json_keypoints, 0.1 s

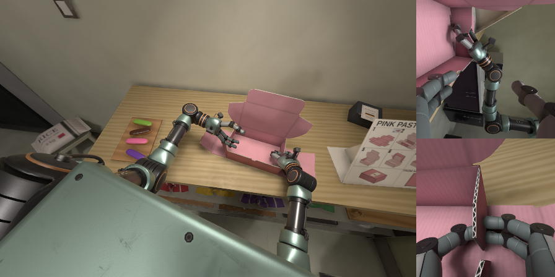R 609 -142 18, 79 20 -58, 19 -98 -9, 0, tips 0 -11 129, 12 5 129, -12 5 130. L 512 70 153, -5 -99 -14, 0 -14 99, 82, tips 0 46 146, 12 -48 146, -12 -56 145. Base. Camera 115 30 696, 52 23 -82, 41 -91 0
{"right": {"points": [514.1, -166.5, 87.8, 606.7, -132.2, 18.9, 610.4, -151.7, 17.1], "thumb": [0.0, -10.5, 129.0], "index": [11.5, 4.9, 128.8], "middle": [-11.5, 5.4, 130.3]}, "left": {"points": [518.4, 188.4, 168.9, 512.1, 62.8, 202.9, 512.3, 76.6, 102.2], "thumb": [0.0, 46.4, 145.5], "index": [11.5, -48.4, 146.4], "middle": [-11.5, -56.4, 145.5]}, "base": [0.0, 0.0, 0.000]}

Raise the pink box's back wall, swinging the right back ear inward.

{"right": {"points": [514.9, -164.9, 75.0, 608.0, -129.8, 7.2, 611.9, -149.3, 5.4], "thumb": [0.0, 2.2, 121.5], "index": [11.5, -3.3, 125.6], "middle": [-11.5, -4.1, 124.2]}, "left": {"points": [526.1, 203.2, 190.0, 521.2, 77.8, 193.5, 521.1, 97.4, 122.6], "thumb": [0.0, 38.6, 144.5], "index": [11.5, -38.9, 146.0], "middle": [-11.5, -41.9, 146.4]}, "base": [0.0, 0.0, -0.001]}
